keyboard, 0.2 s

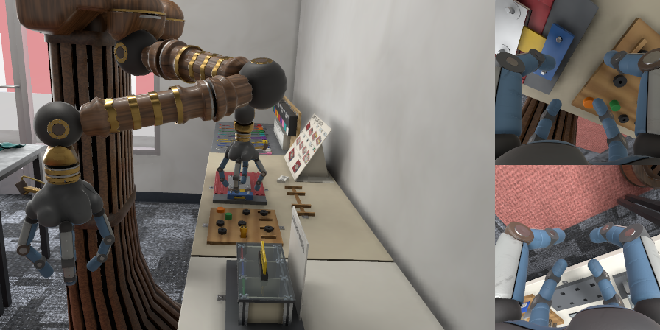R -325 446 728, 0 100 0, 93 0 37, 60, tips 0 -40 179, 40 0 179, 0 40 179, -40 0 179. L 2 549 1547, 0 100 0, 98 0 -21, 102, tips 0 66 179, 57 0 179, 0 -56 179, -53 0 179. Base. Camera 644, 2 29 96, 100 -5 0

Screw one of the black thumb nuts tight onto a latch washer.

R> x1 L> d7 s26 q9 x22 thumb 0 -7 0 index -8 0 0 middle 0 8 0 ring 7 0 0
